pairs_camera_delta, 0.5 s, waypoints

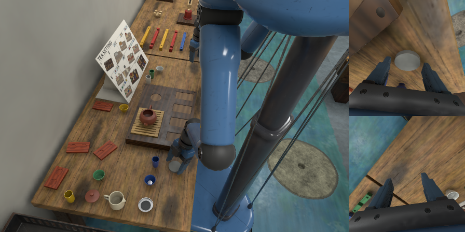R 128 -354 1530, -8 68 73, -70 49 -53, 64. L 2 217 1115, -35 77 53, 59 62 -52, 71. Base. Camera 985, 8 -68 -73

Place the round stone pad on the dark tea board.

R: position x=-1 y=+0 z=+0 | L: position x=+0 y=+2 z=+1 rotation rx=+0.1 ry=+0.1 rz=-0.1 grip=-21 | base forward=+0 left=+0 turn_left=+0.0
